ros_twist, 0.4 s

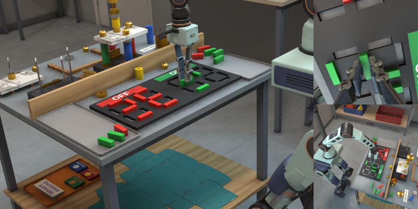R 474 135 54, 0 0 -100, 100 -2 0, 15. Base. Camera -705 1305 750, 68 -59 -43, -68 -72 -8

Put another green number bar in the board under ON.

twist: {linear: {x: 0.000, y: -0.001, z: -0.023}, angular: {x: 0.00, y: 0.00, z: 0.00}}
gripper: {position: 0.008}
cmd_vel: {linear: {x: 0.000, y: 0.000}, angular: {z: 0.000}}
